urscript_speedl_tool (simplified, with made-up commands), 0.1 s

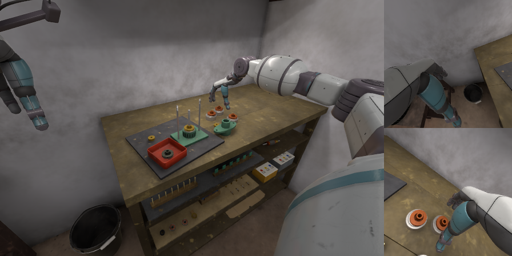R 160 379 884, -1 100 2, -59 -2 81, 107, tips 21 -7 153, 33 121 155, 9 120 155. L -361 166 330, 0 100 0, 79 0 -61, 119, tips 22 14 152, 30 -130 154, 6 -130 154. Camera 449, 0 53 85, 100 0 0

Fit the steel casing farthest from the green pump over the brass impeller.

right: speedl(in_tool([0.000, -0.002, 0.046, 0.00, 0.00, 0.00]), a=5)
right: rq_move(63)
right: set_thumb([-0.001, 0.014, 0.002])
right: set_index([0.000, -0.034, -0.001])
right: set_middle([-0.001, -0.036, -0.001])
left: speedl(in_tool([0.000, 0.000, 0.000, 0.00, 0.00, 0.00]), a=5)
left: rq_move(0)
left: set_thumb([0.000, 0.000, 0.000])
left: set_index([0.000, 0.000, 0.000])
left: set_middle([0.000, 0.000, 0.000])
